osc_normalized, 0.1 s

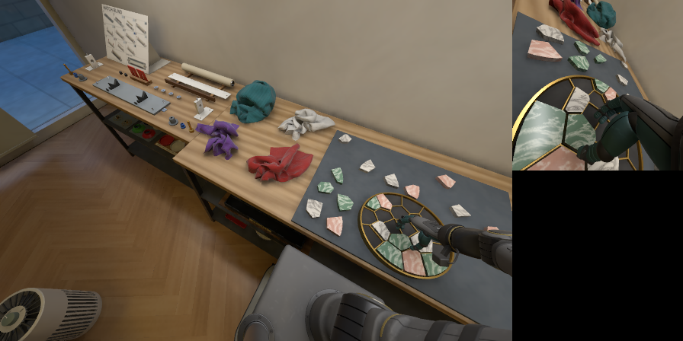R 370 -114 57, -10 -8 -99, 80 59 -12, 50, tips 12 8 104, 18 71 105, 4 71 105. Base. Camera 1 195 636, 49 29 -82, 51 -86 0

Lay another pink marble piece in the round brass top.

[0.144, -0.048, 0.027, -0.006, -0.027, -0.135, -0.43, 0.000, 0.000, 0.000, 0.000, 0.000, 0.000, 0.000, 0.000, 0.000, 0.000, 0.000, 0.000]
